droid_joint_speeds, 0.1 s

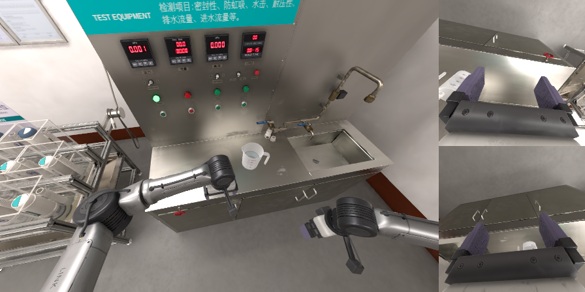R joints -4 92 -25 144 67 -72 57, 258 -368 1061, 0 0 -100, 0 100 0, 94. L joints 69 9 -82 97 70 -96 86, 445 -60 1072, 0 0 -100, 0 100 0, 94. Torso joints 492. Base. Head -11 52. Camera 234 -14 1635, 61 -12 -78, -19 -98 0

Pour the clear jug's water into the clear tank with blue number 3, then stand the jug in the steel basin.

[0.00, 0.00, 0.00, 0.00, 0.00, 0.00, 0.00, 0.00, 0.00, 0.00, 0.00, 0.00, 0.00, 0.00, 0.00, 0.00, 0.000, 0.000, 0.000, 0.00, 0.00, 0.00]
